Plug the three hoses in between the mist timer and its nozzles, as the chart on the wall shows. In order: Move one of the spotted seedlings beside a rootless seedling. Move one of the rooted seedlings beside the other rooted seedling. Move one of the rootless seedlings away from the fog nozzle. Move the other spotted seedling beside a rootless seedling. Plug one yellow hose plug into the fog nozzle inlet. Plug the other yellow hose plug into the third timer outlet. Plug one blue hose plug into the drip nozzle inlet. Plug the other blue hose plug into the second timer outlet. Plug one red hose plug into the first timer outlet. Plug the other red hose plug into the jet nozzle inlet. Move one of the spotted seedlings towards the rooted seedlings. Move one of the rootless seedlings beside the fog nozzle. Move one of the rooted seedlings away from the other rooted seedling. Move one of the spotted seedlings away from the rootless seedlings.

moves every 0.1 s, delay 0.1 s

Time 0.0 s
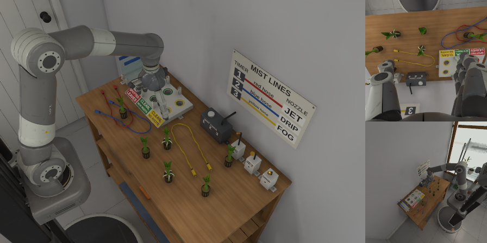C550 R471735473500600500448500585153t500408676i530590678m500590678r470590678e409624408

hold
R494503505500498500500
R485509512500496500500
R475515521500493500500
R467520529500490500500
R463522533500489500500
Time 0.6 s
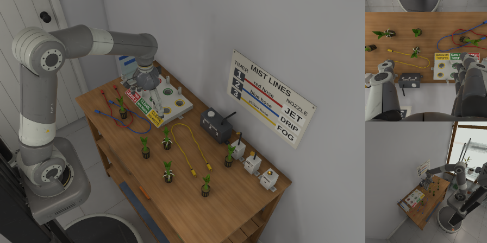C550 R460741481500600500439500579153t500408676i530590678m500590678r470590678e409625412

R463521532500489500500
R469517527501490500500
R476513520501493500500
R486507511501496500500
hold
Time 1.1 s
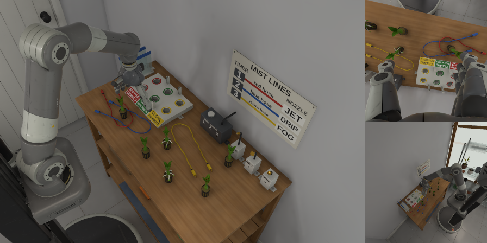C550 R445750494500600500428500569153t500408676i530590678m500590678r470590678e409627419

R499500500
hold
hold
B502500494
B507500479
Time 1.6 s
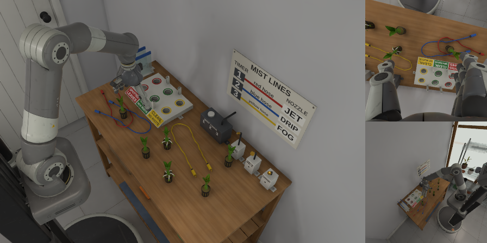C550 R446750494500600500428500569153t500408676i530590678m500590678r470590678e410627419

R502500499 B512500463
R504501499 B514499455
B513499459
B508500474
hold
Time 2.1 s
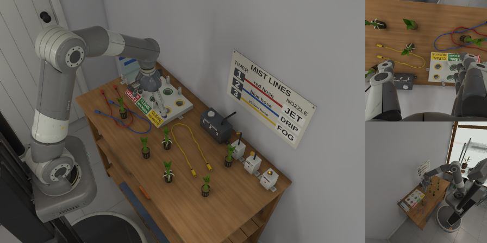C550 R468750486500600500438500579153t500408676i530590678m500590678r470590678e421627416

R497499501
hold
hold
hold
hold
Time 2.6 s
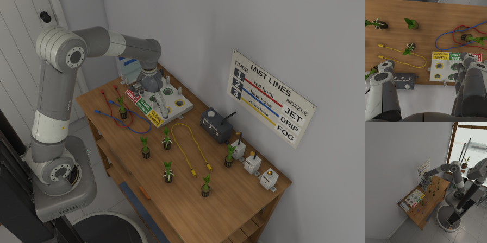C550 R467750486500600500438500579153t500408676i530590678m500590678r470590678e421627416

R490503507t500503500i500497500m500497500r500497500
R480507514501500499500t500511500i500489500m500489500r500489500
R471511522502500498500t500512500i500489500m500489500r500489500
R463512527502500497500t500510499i500490499m500490499r500490499
R459515531502500497500t500508499i500490499m500490499r500490499
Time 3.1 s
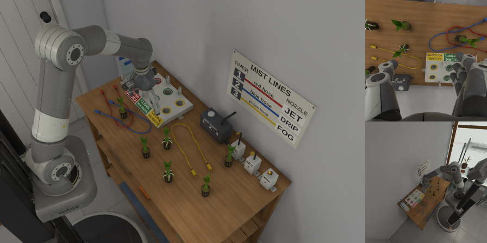C550 R455754495503600502438500579135t500420676i530578678m500578678r470578678e418628421

R456517533502500497500t500507500i500489500m500489500r500489500
R455518534503500497500t500506500i500488500m500488500r500488500
R455517534503500497500t500507500i500488500m500488500r500488500
R458514531503500497500t500507500i500488500m500488500r500488500
R464512527503500497500t500508499i500488500m500488500r500488500
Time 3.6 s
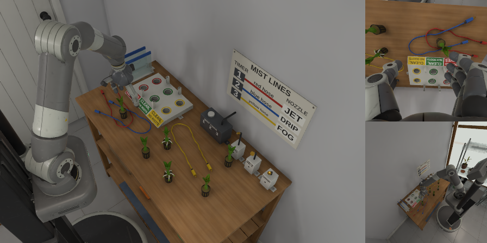C550 R430763513509599506439501579107t500429676i530560678m500560678r470560678e412632433

R472508520502500498500t500509499i500488500m500488500r500488500
R480505514502499499500t500510500i500495500m500495500r500495500
R490502508t500510500i500495500m500495500r500495500
R497501502501500500500t500511500i500496500m500496500r500496500
Rt500511500
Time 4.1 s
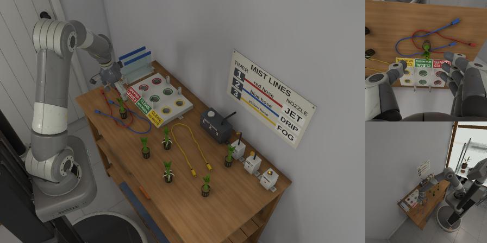C550 R421766520511599508438500579083t500443676i530548678m500548678r470548678e408635438

Rt500502500
Rt500511499i500492499m500492499r500492499
Rt500502500i500499500m500499500r500499500
Rt500512499i500495500m500495500r500495500
Rt500500501i500504500m500504500r500504500
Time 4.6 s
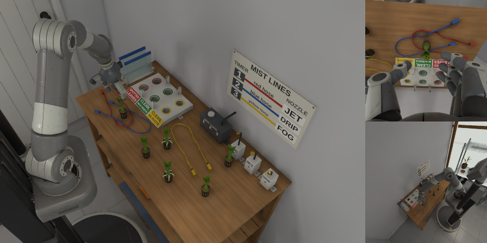C550 R421766520511599509438500579068t500452676i530543678m500543678r470543678e408634438

R500501500t500499500i500503500m500503500r500503500
R500509500
R499520500
R499530500
R500537500
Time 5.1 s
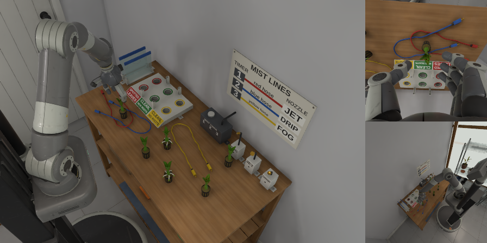C550 R421774520511599508438500579071t500452676i530546678m500546678r470546678e409638443

R500542500
R500543500
R500542499
R500538499
R500531500
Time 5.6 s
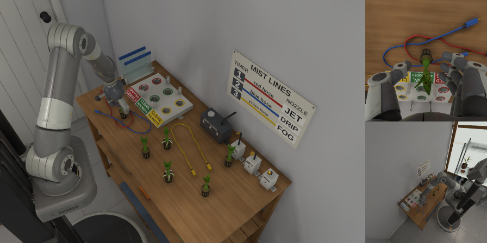C550 R421796520511599508438500579072t500451676i530546678m500546678r470546678e410647453

R500522500
R500511499
hold
hold
R500500500
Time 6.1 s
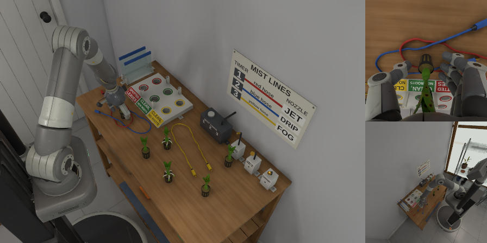C550 R421803520511599509438500579072t500451676i530546678m500546678r470546678e410653459

Rt500504500i500496500m500496500r500496500
Rt500512500i500488500m500488500r500488500
Rt500512500
Rt500512500i500488500m500488500r500488500
Rt500512500i500488500m500488500r500488500
